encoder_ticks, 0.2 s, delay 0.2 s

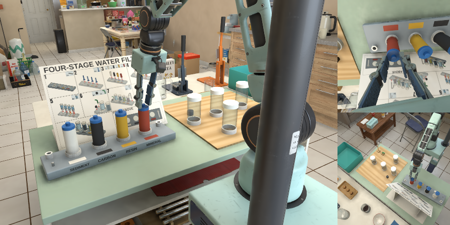R joints -12 12 -3 112 3 41 -8, 516 83 154, 26 7 -96, -26 97 0, 30. Torso joints 346. Base. Camera -299 415 483, 81 -43 -39, -47 -88 -2
1915,2180,2012,3319,2084,2515,1953,30,346,0,0,2048

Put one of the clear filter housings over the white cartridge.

1962,2180,1997,3266,2100,2603,1886,48,346,0,0,2048
